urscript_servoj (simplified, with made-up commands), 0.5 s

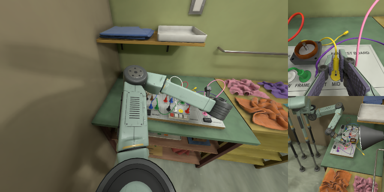R joints 1 105 97 122 137 90 -107, 616 -434 72, 78 -31 -54, -37 -93 0, 13. Torso joints 559. Base. Camera 237 -15 513, 72 -13 -69, -18 -98 0
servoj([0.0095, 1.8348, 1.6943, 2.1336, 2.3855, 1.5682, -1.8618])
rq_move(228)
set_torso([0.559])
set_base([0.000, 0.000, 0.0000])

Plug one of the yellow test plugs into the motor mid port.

servoj([0.0144, 1.8249, 1.7085, 2.1403, 2.4005, 1.5736, -1.8746])
rq_move(232)
set_base([0.000, 0.000, -0.0002])
